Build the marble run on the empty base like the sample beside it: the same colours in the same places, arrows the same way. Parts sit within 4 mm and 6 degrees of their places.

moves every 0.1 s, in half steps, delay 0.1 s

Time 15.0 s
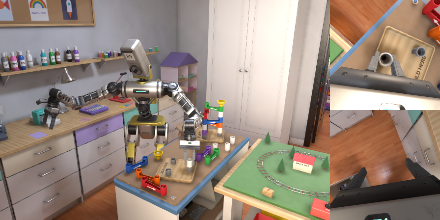C519 R307652631473593474431500573110e330637707 L529683557496589455400500508031e547647651

hold
L500502500501500498519
hold
hold
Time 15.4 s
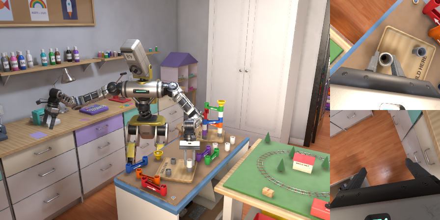C519 R307652631473593474431500573110e330637707 L529683558497589455400501508047e547647651

hold
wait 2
L500474500
L500446500
L500412500
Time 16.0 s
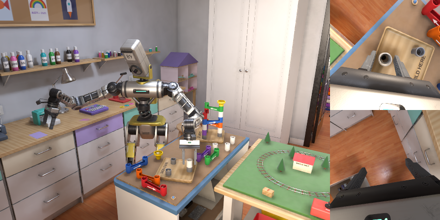C519 R307652631473593474431500573110e330637707 L529680557497589455400501508050e547647651

L500390500503498500500
L502372501507498497500
L502368504509498494500
L501368513510500492500e477428464
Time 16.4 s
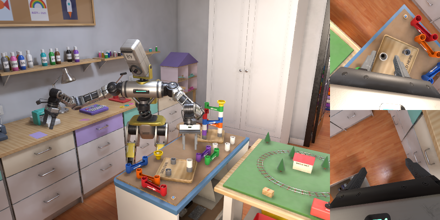C519 R307652631473593474431500573110e330637707 L529656558498590457400502507050e547637646

L499370526510500492500e482426473
L499376543506500495500e513422495
L496382561502498497500e541416514
Re500502500 L497394581501498498500e555426529
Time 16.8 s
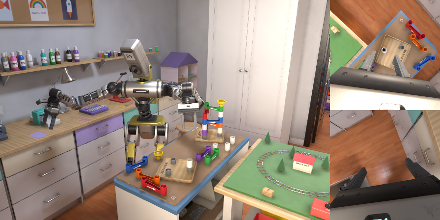C519 R307652631473593474431500573110e330637707 L528626566503592462400506507050e548616642

L495408594500500497500e557436540
L495424601e557442548
L493438600501500498500e552440551
L494458581504500498500e536454540
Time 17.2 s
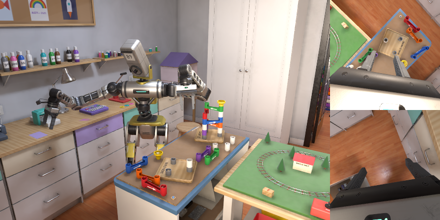C519 R307652631473593474431500573110e330637707 L528610584505592461401508507050e557606649

L494474557e522470528
L496490529
hold
L500500500
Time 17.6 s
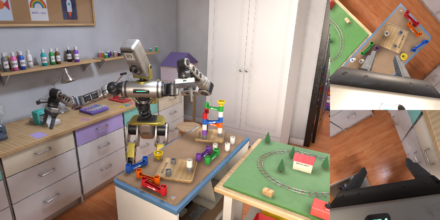C519 R307652631473593474431500573110e330637707 L527605595506593463401509507050e563599655

hold
hold
B499500504
B500500512
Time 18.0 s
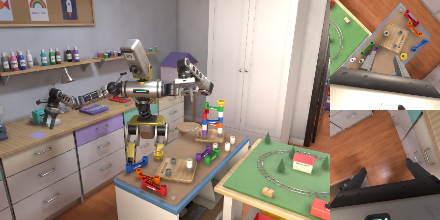C519 R307652631473593474431500573110e330637707 L527605595506593463401509507050e563599655

B500500521
R501500498 B500500529
R501500498 L502502501500498500500 B500500536
B500500544
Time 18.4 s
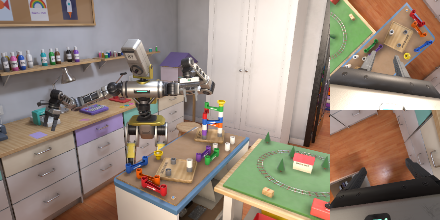C519 R314652621475593473426500568110e331637700 L535605600508593463400509500050e566599661

R501500498 B500500552
L503500500 B500500559
B500500564
R501500498 B500500569
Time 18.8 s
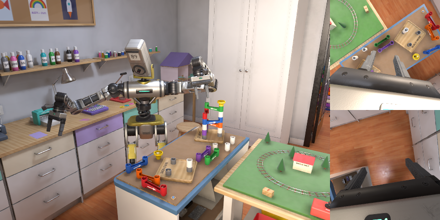C519 R332652599479593469417500555110e336637682 L555605614514593465402509483050e575599679

B500500574
L500500503 B500500578
B500500581
B500500583
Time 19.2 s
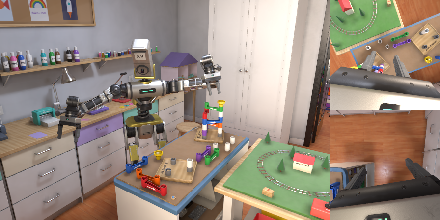C519 R368652572488593465405500533110e353637650 L579605643523593470409509459050e583599713

B500500584
R502500501 B500500584
B500500583
R500500500 B500500582
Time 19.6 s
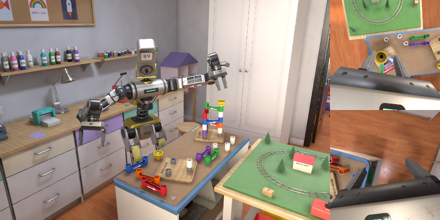C519 R409652555497593463400500508110e375637627 L596605676529593476422509438050e582599745

B500500580
B500500577
B500500573
B500500568
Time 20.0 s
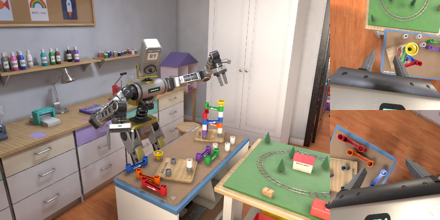C519 R449652549505593463401500485110e399637611 L603605709534593484438509422050e574599773

B500500563
L501500498 B500500557
R498500499 B500500550
L500500497 B500500542
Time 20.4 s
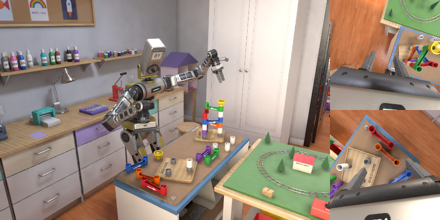C519 R479652550511593464405500468110e420637603 L604605735536593490453509412050e564599793

R497500500 B500500534
R497500500 B500500526
B500500518
B500500510
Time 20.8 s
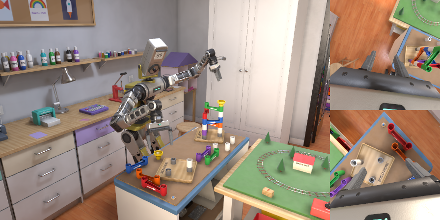C519 R492652552514593465408500461110e428637601 L603605746537593493460509409050e559599800

R498500499 L500500497
hold
hold
hold
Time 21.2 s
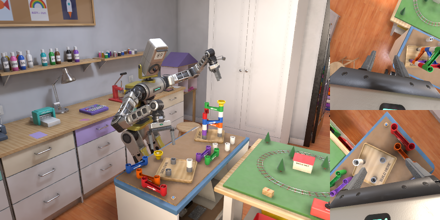C519 R494652553515593466408500460110e430637600 L603605747537593493461509409050e558599802

hold
R517508510500504500460e510498497
R538516522503510500460e523496495
R564524538506520499460e542496493
R582530550508528496474e558498494
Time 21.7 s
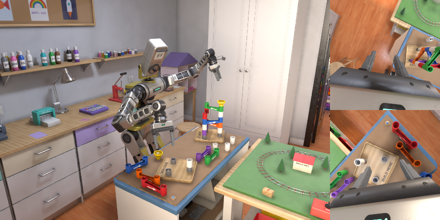C519 R499655556513593466406500465058e435636599 L603605747537593493461509408050e558599801

R595536562511536488500e564506499
R599538568514540480500e570522508
R601538571516544474500e567528513
R602538574517546473500e566528517
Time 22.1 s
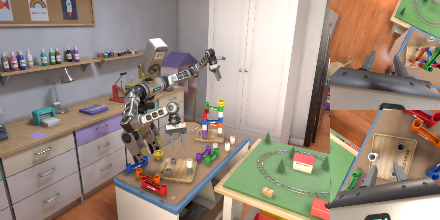C519 R519662569514595471401512492044e449640601 L603605747537593493461509408050e558599802

R595538577515550486500e579516519
R590540578510552502500e595494521
R584540579503554520500e620470528
R577538579498552530500e634454543
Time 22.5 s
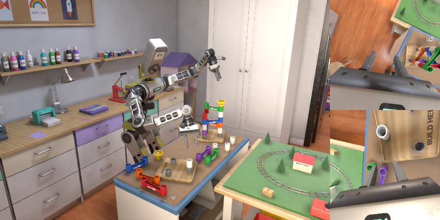C519 R537670583512596475405518524044e463641604 L603605747537593493461509408050e558599801

R570532578495544531500e629452557
R563528571494536523500e612464567
R547522555495524514500e578482560
R531516536497514505500
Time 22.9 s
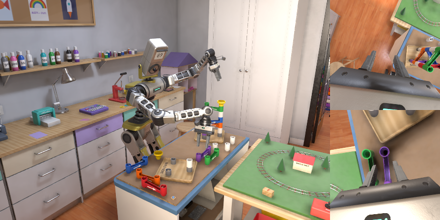C519 R554677601482594473417500556044e493632618 L603605747537593493461509408050e558599801

R516510519
R507506507501502498500
hold
R500500500500500500500
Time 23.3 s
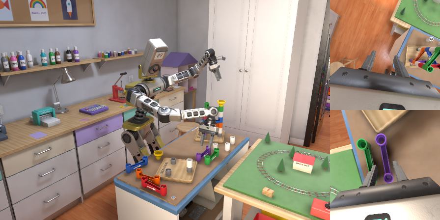C519 R557679605480594473420500560044e496632621 L603605747537593493461509408050e558599801

R500500500
hold
hold
R488524486500502500500
